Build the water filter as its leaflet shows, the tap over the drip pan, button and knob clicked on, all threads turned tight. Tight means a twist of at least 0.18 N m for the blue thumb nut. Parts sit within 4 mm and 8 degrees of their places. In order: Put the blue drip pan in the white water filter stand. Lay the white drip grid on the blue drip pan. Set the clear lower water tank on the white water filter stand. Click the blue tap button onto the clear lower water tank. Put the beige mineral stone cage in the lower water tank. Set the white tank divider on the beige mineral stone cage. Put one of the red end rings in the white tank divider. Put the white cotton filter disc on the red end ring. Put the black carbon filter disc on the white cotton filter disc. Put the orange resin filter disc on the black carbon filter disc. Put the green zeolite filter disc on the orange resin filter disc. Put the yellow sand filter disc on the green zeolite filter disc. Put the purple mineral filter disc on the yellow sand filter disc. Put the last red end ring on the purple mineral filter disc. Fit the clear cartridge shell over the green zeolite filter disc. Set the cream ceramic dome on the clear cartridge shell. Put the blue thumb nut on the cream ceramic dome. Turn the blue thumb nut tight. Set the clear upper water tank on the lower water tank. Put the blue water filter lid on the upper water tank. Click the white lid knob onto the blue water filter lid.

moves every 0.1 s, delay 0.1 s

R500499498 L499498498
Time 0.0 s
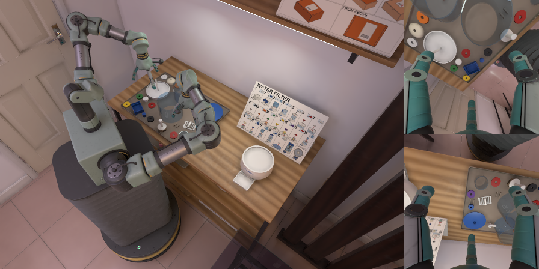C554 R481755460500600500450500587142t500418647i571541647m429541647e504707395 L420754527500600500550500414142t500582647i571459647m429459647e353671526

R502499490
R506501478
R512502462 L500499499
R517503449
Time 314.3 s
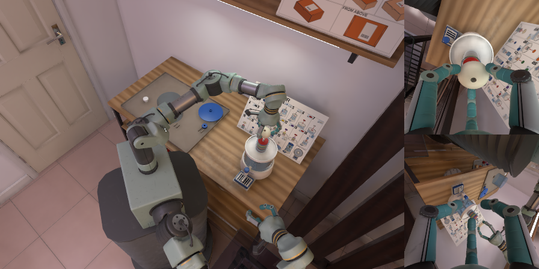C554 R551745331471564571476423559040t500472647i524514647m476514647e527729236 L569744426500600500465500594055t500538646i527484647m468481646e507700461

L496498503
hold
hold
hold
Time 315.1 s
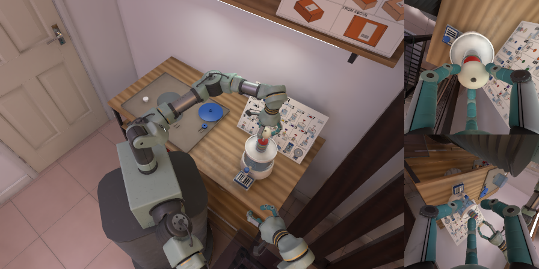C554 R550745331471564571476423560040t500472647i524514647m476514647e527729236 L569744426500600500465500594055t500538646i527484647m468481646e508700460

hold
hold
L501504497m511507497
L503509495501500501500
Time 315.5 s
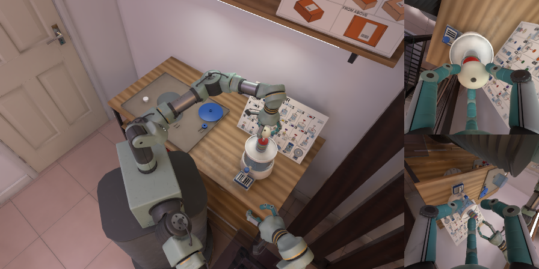C554 R550745331471564571476423560040t500472647i524514647m476514647e527729236 L568743426500600499465501594055t500538646i527484647m468481646e508700460

L503512496
L501510498
L499508500
L498508501
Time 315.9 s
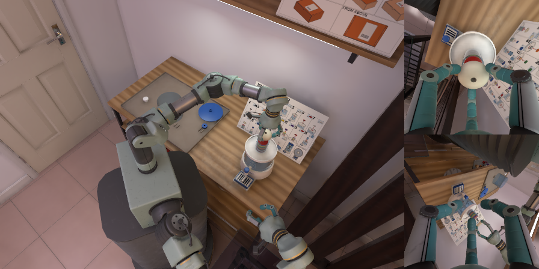C554 R550745331471564571476423560040t500472647i524514647m476514647e527729236 L570747425499600500465499594055t500538646i527484647m468482646e510702459

L498508501
L498510501
L499514500
L499518500
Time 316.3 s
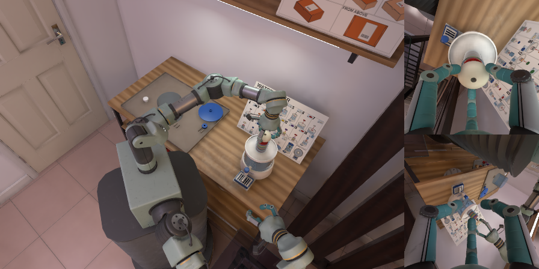C554 R550745331471564571476423560040t500472647i524514647m476514647e527729236 L570750425499600500465499594055t500538646i527484647m468482646e510704460

L499518500
L498514501
L498508501i487507495m511506497
hold
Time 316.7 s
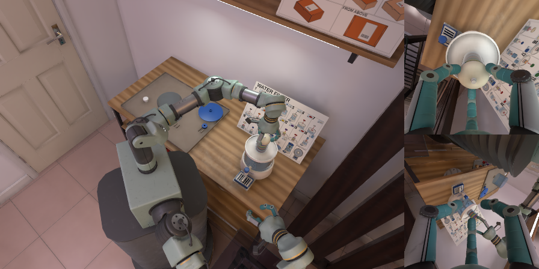C554 R550745331471564571476423560040t500472647i524514647m476514647e527729236 L570756425499600500465499594055t500538646i527484647m468482646e510709460

L498500500
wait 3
Lt500495499i494503498m506503499
Lt500499500i500500501m501500500
Lt500502500i501499500m499499500
Lt500503500i502499500m498499500
Lt500504500i503498500m497498500
Lt500504500i503498500m497498500
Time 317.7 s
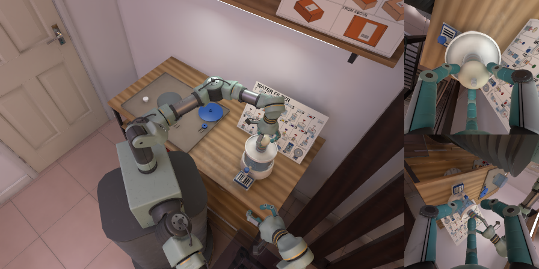C554 R550745331471564571476423560040t500472647i524514647m476514647e527729236 L570757425499600500465499594060t500541646i529483647m466481646e510709461

Lt500501500i506497500
Li507496500m499499500
hold
hold
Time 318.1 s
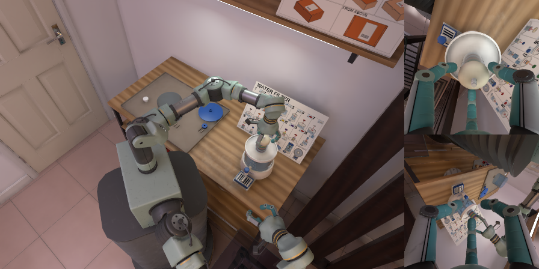C554 R550745331471564571476423560040t500472647i524514647m476514647e527729236 L570757425499600500465499594067t500543646i535480647m463479646e510709461

L498490501
L498475501
L490464508500504500500
L477464521500510500500
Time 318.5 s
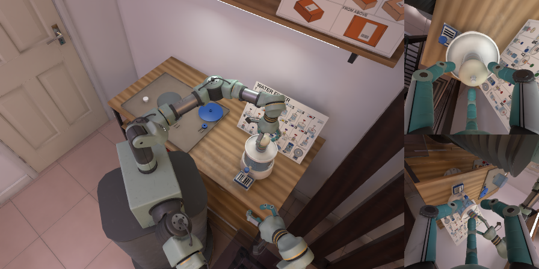C554 R550745331471564571476423560040t500472647i524514647m476514647e527729236 L570753425499600500465499594069t500542646i537479647m463479646e510708460

L463480534500517500500
L454502543499520500500
L451521545499522500500
L452533545499522500500
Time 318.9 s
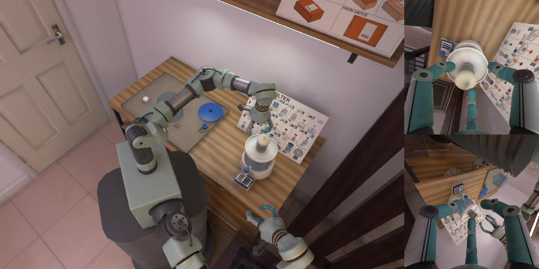C554 R550745331471564571476423560040t500472647i524514647m476514647e527729236 L558748435500600500482500598069t500542646i537479647m463479646e502702470

L453538543500522500500
L453539542500521500500
L453539542500521500500
L453539543500521500500
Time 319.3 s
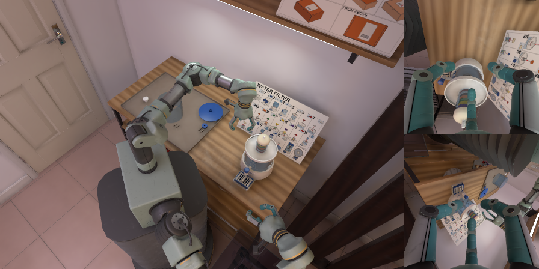C554 R550745331471564571476423560040t500472647i524514647m476514647e527729236 L543761450500600500507500600069t500542646i537479647m463479646e486710486

L453539543500521500500
L453540543500521500500
L454539543500521500500
L454539542500521500500
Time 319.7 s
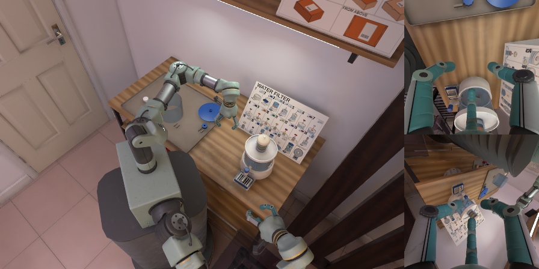C554 R550745331471564571476423560040t500472647i524514647m476514647e527729236 L528774464500600500531500595069t500542646i537479647m463479646e468717496

L454539542500521500500
L454539542500521500500
L454539542500521500500
L454539542500521500500
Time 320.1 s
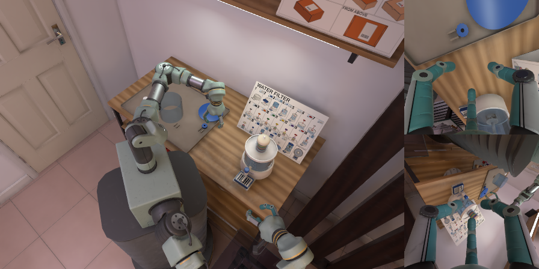C554 R550745331471564571476423560040t500472647i524514647m476514647e527729236 L513787478500600500553500585069t500542646i537479647m463479646e449723502

L460538536500518500500
L470536527501513500500
L481528516501508500500
L491516507
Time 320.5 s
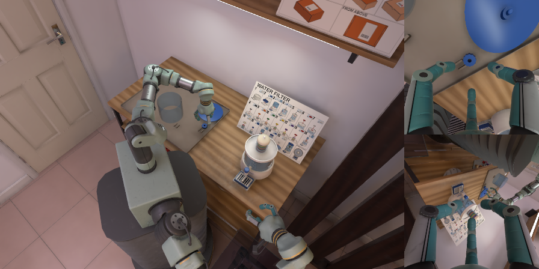C554 R550745331471564571476424560040t500472647i524514647m476514647e527729236 L500800489500600500569500573069t500542646i537479647m463479646e433727503

hold
L499500500
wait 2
Lt500492500i492504499m507504500
Lt500499500i498501499m501501500
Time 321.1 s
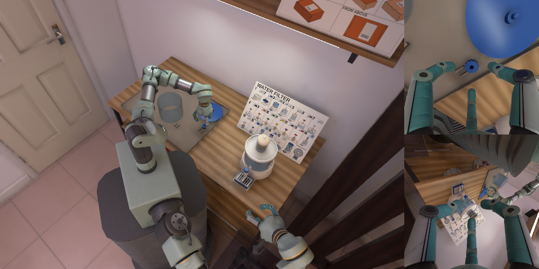C554 R550745331471564571476423560040t500472647i524514647m476514647e527729236 L499803490500600500570500571069t500542646i537479647m463479646e431728503

Lt500495499i493504498m506503499
Lt500495500i496503500m504502500
Lt500496500
Lt500496501m503502501
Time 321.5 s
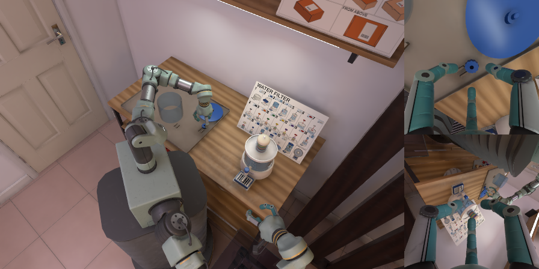C554 R550745331471564571476423560040t500472647i524514647m476514647e527729236 L499803490500600500570500571057t500537646i531482646m468482646e431728503

Lt500496501i497502501m503502501
Lt500499500i499501500m501501500
Lt500495498i493504498m506504498
Lt500497499i498501499m502501499
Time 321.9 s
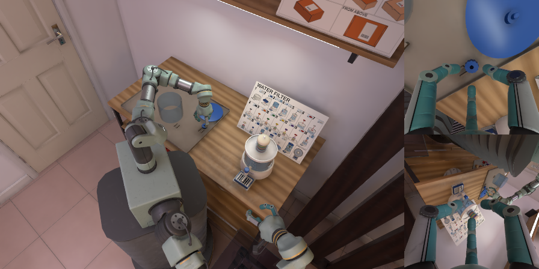C554 R550745331471564571476423560040t500472647i524514647m476514647e527729236 L499803490500600500570500571049t500532647i528484647m472484647e431728503

L499499499500502500500t500494499i495503499m506503499
L499499499500506500500t500502501i502499501m498499501
L500506499500508500500t500502501m499499501
L500518499500507500500
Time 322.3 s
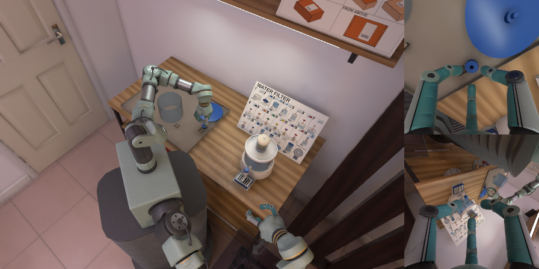C554 R550745331471564571476423560040t500472647i524514647m476514647e527729236 L499803490500600500572500570040t500528646i524486645m476486646e431728503

L499526500
L498525500
L499519500
L499514499
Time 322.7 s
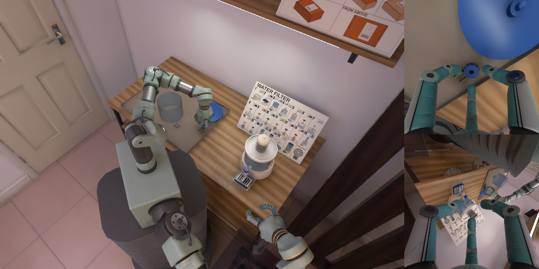C554 R550745331471564571476423560040t500472647i524514647m476514647e527729236 L499810490499600500576500565045t500531647i527485646m474485646e433730503

L499510499
hold
hold
hold
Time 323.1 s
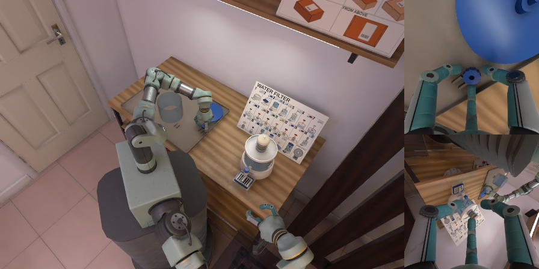C554 R550745331471564571476423560040t500472647i524514647m476514647e527729236 L499814490500600500576500565045t500531647i527485646m474485646e434732502

hold
hold
hold
L500499499
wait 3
Lt500496500i497501500m503502500
Lt500495500i496502500m504502500
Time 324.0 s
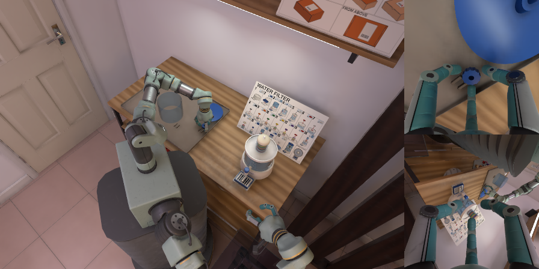C554 R550745331471564571476423560040t500472647i524514647m476514647e527729236 L499815490500600500576500565045t500531647i527485646m474485646e434732502

Lt500495500m504502500
Lt500495500i496502500m504502500
Lt500495500i496502500m504502500
Lt500495500m504503500
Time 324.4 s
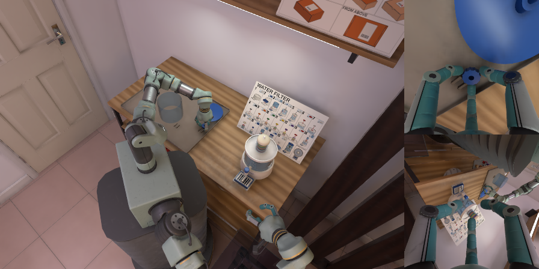C554 R550745331471564571476423560040t500472647i524514647m476514647e527729236 L499815490500600500576500565035t500525647i523487646m478487646e434732502

Lt500495500i496502500m504503500
Lt500499500i501500500m505503500
Lt500496498i495503498m505503498
Lt500490495i488508494m513507493
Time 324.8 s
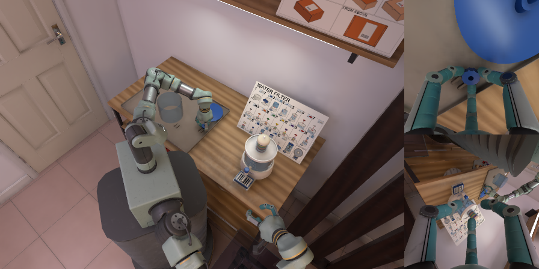C554 R550745331471564571476423560040t500472647i524514647m476514647e527729236 L499815490500600500576500565029t500521647i521488647m480489647e434732502

Lt500485493i482511491m518510490
hold
L499496500m516509491
L500482499
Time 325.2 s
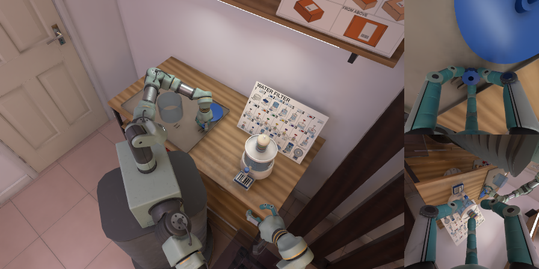C554 R550745331471564571476423560040t500472647i524514647m476514647e527729236 L499815490500600500576500565026t500520646i519489646m482490646e434732502

L503466496500499499500t500489495i487508494m514507493
L512451488500495499500
L522445478500491500500
L533446468500487500500t500488495i486508493
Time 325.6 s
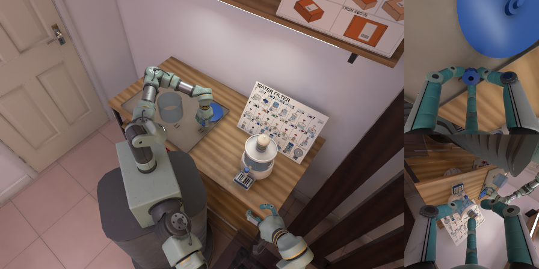C554 R550745331471564571476424560040t500472647i524514647m476514647e527729236 L500806489500600500575500566027t500520646i520489646m482490646e433729503

L540451462500484501500t500487494i483510491m516509491e550484497
L544455459500483501500t500485493i481511490m518510490
L545457458500482501500t500489495i487508493m513507493
L544457458500482500500t500488495i486508493m514508493
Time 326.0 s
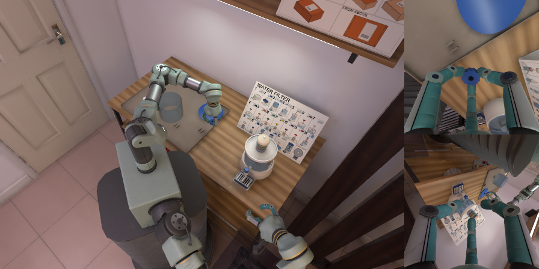C554 R550745331471564571476424560040t500472647i524514647m476514647e527729236 L513790478500600500563500578026t500520646i519489646m482490646e447724502

L544457458499482500500t500489496m513507494
L544456458499482499500
L544457458499482500500t500489495
L544457458500482500500
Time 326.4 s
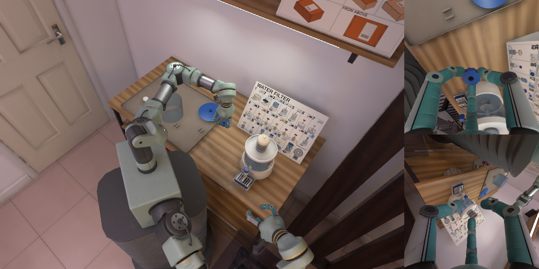C554 R550745331471564571476424560040t500472647i524514647m476514647e527729236 L528776464500600500545500589027t500520646i519489646m482490646e466719497

L544457458500482500500
L544457458500482500500
L544457458500482499500
L544457458500482499500
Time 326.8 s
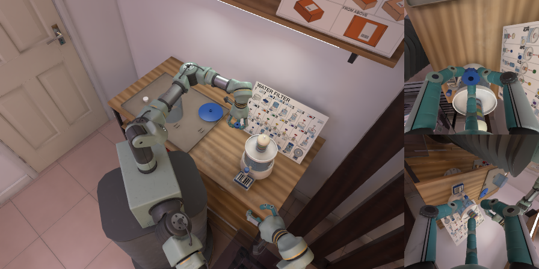C554 R550745331471564571476423560040t500472647i524514647m476514647e527729236 L543762450499600500526500597027t500520646i519488646m481489646e484711487

L544458458500481499500
L545460457500481500500
L544466458500481500500
L537480464500485500500
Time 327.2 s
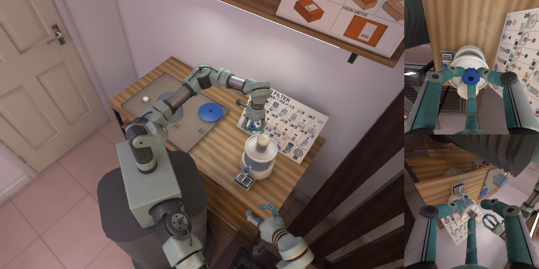C554 R550745331471564571476423560040t500472647i524514647m476514647e527729236 L559748436500600500504500600027t500520646i519488646m481489646e499702472

L527495474500488499500t500489495i486509493m515508493
L515503486
L506503495i487509493m514507493
hold
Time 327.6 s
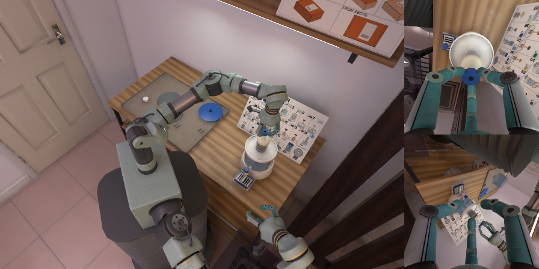C554 R550745331471564571476423560040t500472647i524514647m476514647e527729236 L570744426499600500489500599027t500520646i519489646m482489646e509699459

hold
hold
hold
hold
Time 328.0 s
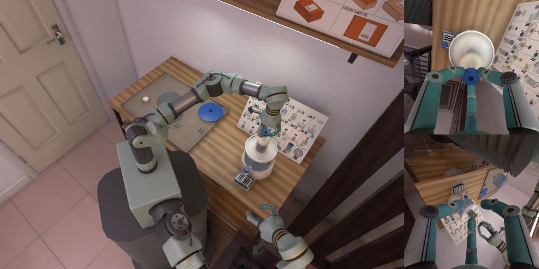C554 R550745331471564571476423560040t500472647i524514647m476514647e527729236 L570744426500600500488500599027t500520646i520489646m482489646e509700459

hold
hold
L497499502
hold
L498499501
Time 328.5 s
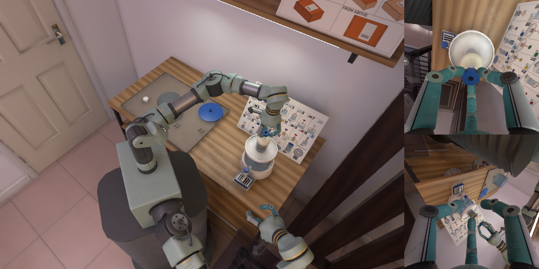C554 R550745331471564571476423560040t500472647i524514647m476514647e527729236 L570745426500600500489500599027t500520646i520489646m482489646e509700459

hold
hold
hold
L498505501
L499511502500499500500
